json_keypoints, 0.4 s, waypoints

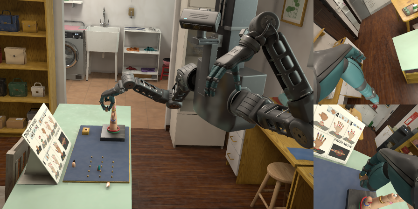R 388 -533 256, 3 -12 -99, 73 -67 11, 10, tips 15 33 124, 24 57 125, 6 60 125, -10 42 59. L 338 408 672, 0 0 -100, -100 0 0, 96, tips 15 12 123, 21 -106 124, 4 -106 125, -13 -107 122. Base. Camera 980 1189 980, -44 -83 -35, -89 45 7
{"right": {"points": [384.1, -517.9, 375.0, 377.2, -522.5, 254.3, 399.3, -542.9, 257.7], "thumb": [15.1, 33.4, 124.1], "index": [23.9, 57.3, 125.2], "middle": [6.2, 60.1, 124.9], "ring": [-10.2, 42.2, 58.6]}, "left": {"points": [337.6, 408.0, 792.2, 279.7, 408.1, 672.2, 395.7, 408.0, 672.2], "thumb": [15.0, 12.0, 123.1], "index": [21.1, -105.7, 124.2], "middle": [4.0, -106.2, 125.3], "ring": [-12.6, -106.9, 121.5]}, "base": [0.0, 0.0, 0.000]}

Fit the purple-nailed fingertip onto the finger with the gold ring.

{"right": {"points": [325.9, -582.3, 410.5, 319.9, -590.8, 290.6, 327.6, -609.1, 293.2], "thumb": [15.2, 37.0, 123.1], "index": [23.3, 55.1, 124.5], "middle": [6.1, 58.5, 124.5]}, "left": {"points": [337.9, 407.9, 792.0, 279.9, 408.0, 672.0, 395.9, 407.9, 672.0]}, "base": [-0.1, -0.1, 0.000]}
